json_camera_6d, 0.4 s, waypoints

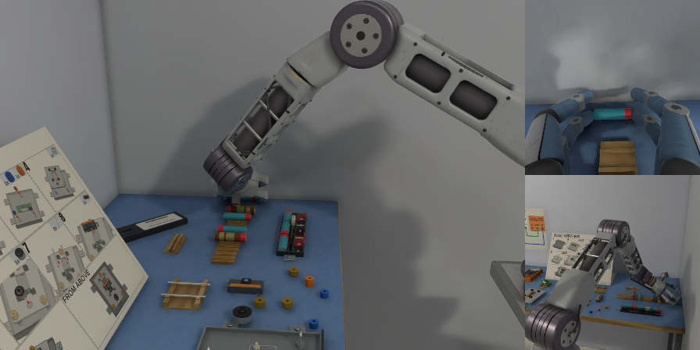R -45 37 1338, 9 20 97, 99 4 -10, 52, tips 18 -35 146, 18 34 146, -18 36 147, -18 -36 147. Base. Camera 492, 0 -95 -32
{"arm": {"position": [-0.045, 0.037, 1.338], "rotation": [0.058, -0.979, 0.197, 0.994, 0.038, -0.103], "gripper": 0.052, "thumb": [0.018, -0.035, 0.146], "index": [0.018, 0.034, 0.146], "middle": [-0.018, 0.036, 0.147], "ring": [-0.018, -0.036, 0.147]}, "base": [0.000, 0.000, 0.000]}

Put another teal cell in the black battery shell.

{"arm": {"position": [-0.040, 0.012, 1.324], "rotation": [0.085, -0.970, 0.227, 0.987, 0.051, -0.154], "gripper": 0.053, "thumb": [0.018, -0.035, 0.146], "index": [0.018, 0.035, 0.146], "middle": [-0.018, 0.034, 0.146], "ring": [-0.018, -0.035, 0.146]}, "base": [0.000, 0.000, 0.000]}
